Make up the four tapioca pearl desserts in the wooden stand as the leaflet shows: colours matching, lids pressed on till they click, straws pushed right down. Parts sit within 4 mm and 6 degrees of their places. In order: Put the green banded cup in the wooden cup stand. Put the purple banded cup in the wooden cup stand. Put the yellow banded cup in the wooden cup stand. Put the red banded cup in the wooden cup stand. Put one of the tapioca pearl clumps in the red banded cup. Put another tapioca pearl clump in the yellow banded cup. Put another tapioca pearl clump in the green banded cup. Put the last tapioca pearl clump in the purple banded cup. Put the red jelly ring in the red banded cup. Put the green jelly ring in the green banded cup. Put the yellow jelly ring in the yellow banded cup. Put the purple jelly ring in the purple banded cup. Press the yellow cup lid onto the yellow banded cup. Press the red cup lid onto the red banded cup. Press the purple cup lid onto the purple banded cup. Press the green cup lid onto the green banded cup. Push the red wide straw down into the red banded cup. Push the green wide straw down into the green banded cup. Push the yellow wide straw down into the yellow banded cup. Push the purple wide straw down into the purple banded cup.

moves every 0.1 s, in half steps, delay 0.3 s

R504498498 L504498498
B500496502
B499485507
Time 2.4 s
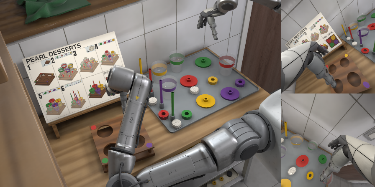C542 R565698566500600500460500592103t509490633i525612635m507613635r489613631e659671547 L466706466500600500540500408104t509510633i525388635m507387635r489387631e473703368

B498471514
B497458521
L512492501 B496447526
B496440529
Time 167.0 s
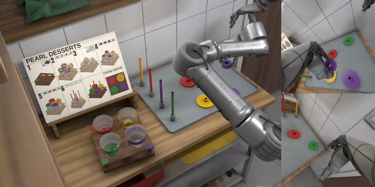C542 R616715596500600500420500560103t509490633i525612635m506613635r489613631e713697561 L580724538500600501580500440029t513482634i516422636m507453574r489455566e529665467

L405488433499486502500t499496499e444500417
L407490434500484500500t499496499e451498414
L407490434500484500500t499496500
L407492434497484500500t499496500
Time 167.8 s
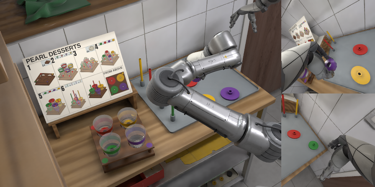C542 R616715596500600500420500560103t509490633i525612635m506613635r489613631e713697561 L540719512501600500591499458029t513482634i517422636m507453574r489455566e506665431

L412502430499482502500t499495499e486510411
L413504429500482500500t499495499e491514411
L414506427500482500500t499495499e494518414
L414506427499480502500t499495500e498518419
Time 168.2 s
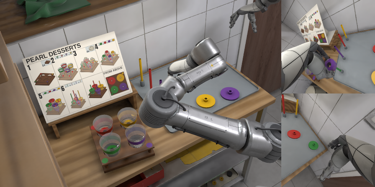C542 R616715596500600500420500560103t509490633i525612635m506613635r489613631e713697561 L521719498500600500595500469028t513482634i516423635m507453574r489455566e502668411

L416510426499480502500t499495500e502518422
L417514427499480502500t499495500e507514426
L417516427499480502500t499495499
L420522426499480502500t499495499
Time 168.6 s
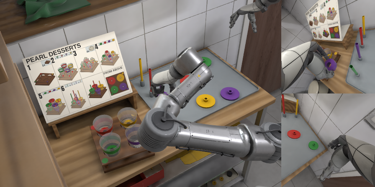C542 R616715596500600500420500560103t509490633i525612635m506613635r489613631e713697561 L502721483501600500598500482028t513482634i516423635m507453574r489455566e501671392

L423528429502480501500t499495499
L430538436502482501500t499495499
L441544445499484502500t499495500
L463546466499488502500t499495500
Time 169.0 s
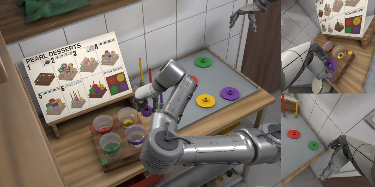C542 R616715596500600500420500560103t509490633i525612635m506613635r489613631e713697561 L485726468501600500600500497028t513482634i516423635m507453574r489455566e503675376

L483546483t499495500
L498538493t499495499
L502528497t499495499
L503514500t499495499
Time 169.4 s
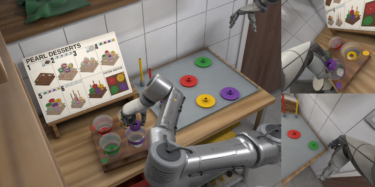C542 R616715596500600500420500560103t509490633i525612635m506613635r489613631e713697561 L475738460500600500600500505028t513482634i516423635m507453574r489455566e504678371

L502506501t499495499
L503502500t499495499
Lt499495500
Lt499495500
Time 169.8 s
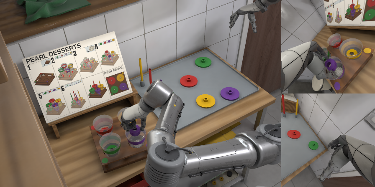C542 R616715596500600500420500560103t509490633i525612635m506613635r489613631e713697561 L475741460500600500600500505028t513482634i516423635m507453574r489455566e504679371

Lt499495500
Lt499495499
Lt499495499
Lt499495499
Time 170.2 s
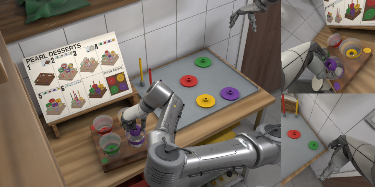C542 R616715596500600500420500560103t509490633i525612635m506613635r489613631e713697561 L475741460500600500600500505028t513482634i516423635m507453574r489455566e504679371

Lt498495499
L503498500t498495500
L504498501t498495500
Lt498495499
Lt498495499
Lt498495499
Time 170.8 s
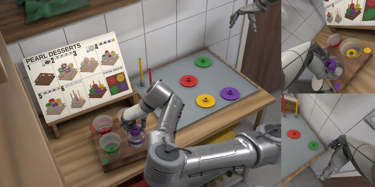C542 R616715596500600500420500560103t509490633i525612635m506613635r489613631e713697561 L476741460500600500600500505028t513482634i516423635m507453574r489455566e504679371

Lt498495499
Lt498495499
L501498496t498495500
Lt498495500
Lt498495500
Lt498495499
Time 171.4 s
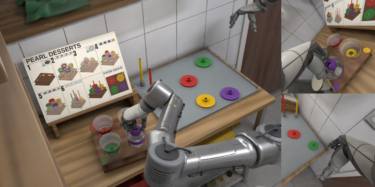C542 R616715596500600500420500560103t509490633i525612635m506613635r489613631e713697561 L476741460500600500600500505028t513482634i516423635m507453574r489455566e504679371

Lt498495499
Lt498495499
Lt499506500i499497500
hold
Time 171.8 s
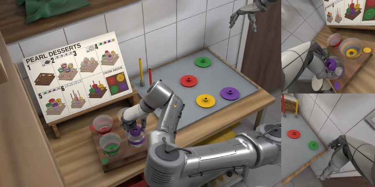C542 R616715596500600500420500560103t509490633i525612635m506613635r489613631e713697561 L476741460500600500600500505028t513482634i516423635m507453574r489455566e504679371

Lt499506500i499497500
Lt499506500i501497500
Lt499505500i501497500
Lt499504500i500497500
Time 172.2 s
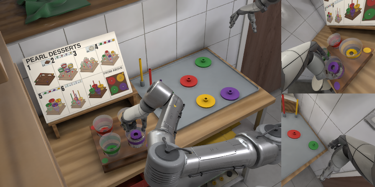C542 R616715596500600500420500560103t509490633i525612635m506613635r489613631e713697561 L476741460500600500600500505035t512487634i515420635m507453574r489455566e504679371

Lt500504500i501497500
Li501497500
Lt500503500i501497500
Lt500503500i501497500
Lt500503500i501497500
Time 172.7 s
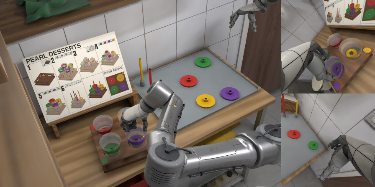C542 R616715596500600500420500560103t509490633i525612635m506613635r489613631e713697561 L476741460500600500600500505043t511494634i517416635m507453574r489455566e504679371

Lt500503500i501497500
Lt499503500i501497500
L503490500t500497500i498504500m500500506r500501506
L504476501t501493500i498508500
L512464511500502500500t501490500i498511500r500501504
L527458527500506500500t502490500i500505500
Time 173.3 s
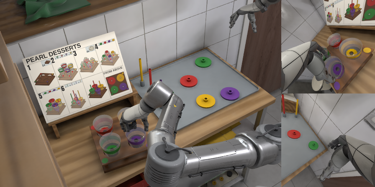C542 R616715596500600500420500560103t509490633i525612635m506613635r489613631e713697561 L476741460500600500600500505051t510499634i518411635m507453574r489455566e504679371

L543458549500512500500t502490500i500504500
L557460567500514500500t502491500i500502500e484484563
L568464580500516500500t502491500e483482577
L573466583500518500500t500501500i500503500e484484585
